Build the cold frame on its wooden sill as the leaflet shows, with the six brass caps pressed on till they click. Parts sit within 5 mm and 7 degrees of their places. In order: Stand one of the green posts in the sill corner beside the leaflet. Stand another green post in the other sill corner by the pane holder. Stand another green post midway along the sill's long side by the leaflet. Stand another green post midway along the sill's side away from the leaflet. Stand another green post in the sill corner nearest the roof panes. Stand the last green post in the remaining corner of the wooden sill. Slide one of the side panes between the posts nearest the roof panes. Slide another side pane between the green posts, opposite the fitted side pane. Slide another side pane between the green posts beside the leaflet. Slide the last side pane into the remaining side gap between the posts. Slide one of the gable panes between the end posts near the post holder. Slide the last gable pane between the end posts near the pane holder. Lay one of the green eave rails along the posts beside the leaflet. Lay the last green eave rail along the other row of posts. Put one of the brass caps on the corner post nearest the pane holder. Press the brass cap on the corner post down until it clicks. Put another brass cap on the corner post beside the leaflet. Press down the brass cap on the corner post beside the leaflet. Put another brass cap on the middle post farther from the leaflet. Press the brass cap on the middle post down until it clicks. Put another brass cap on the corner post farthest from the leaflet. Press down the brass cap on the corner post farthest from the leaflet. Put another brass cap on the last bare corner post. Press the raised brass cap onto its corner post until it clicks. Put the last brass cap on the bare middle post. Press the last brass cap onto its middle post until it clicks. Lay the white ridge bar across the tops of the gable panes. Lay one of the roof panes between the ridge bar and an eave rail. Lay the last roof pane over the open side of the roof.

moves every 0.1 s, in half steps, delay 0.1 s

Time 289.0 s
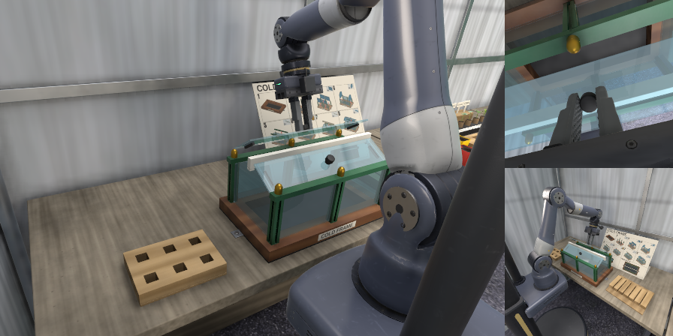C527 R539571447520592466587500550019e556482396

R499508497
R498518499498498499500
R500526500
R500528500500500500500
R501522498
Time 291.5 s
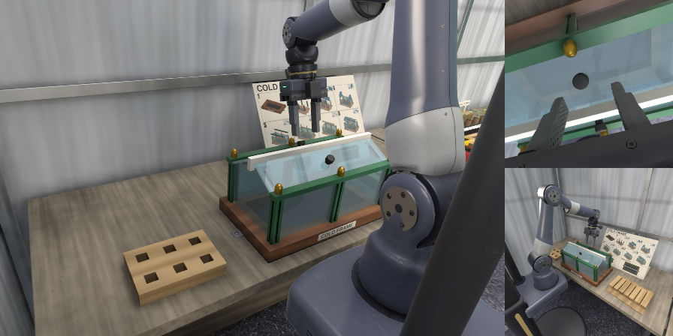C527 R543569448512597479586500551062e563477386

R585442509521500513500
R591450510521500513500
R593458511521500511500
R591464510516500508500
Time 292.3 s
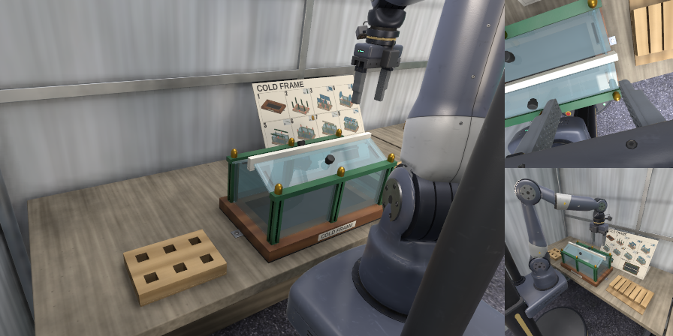C527 R578551451500600500586500551070e572473370

R509498500
hold
hold
hold
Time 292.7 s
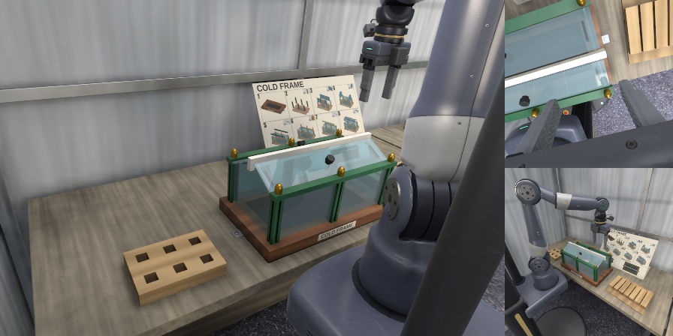C527 R580550451500600500586500551070e573473370

hold
hold
hold
hold
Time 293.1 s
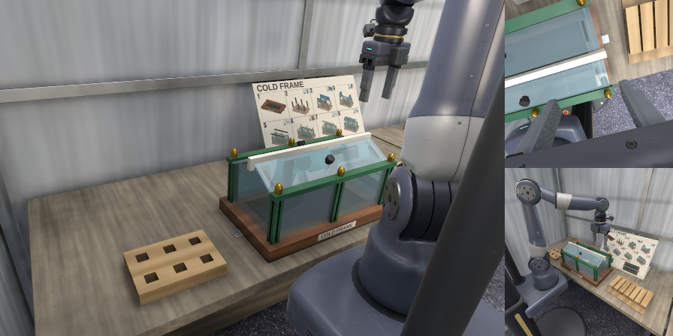C527 R580550451500600500586500551070e573473370

hold
hold
hold
hold
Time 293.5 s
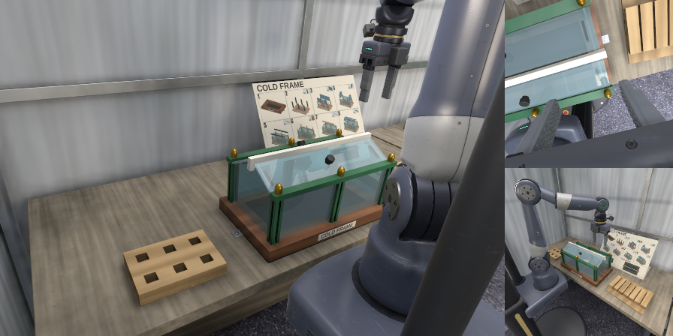C527 R580550451500600500586500551070e573473370

done
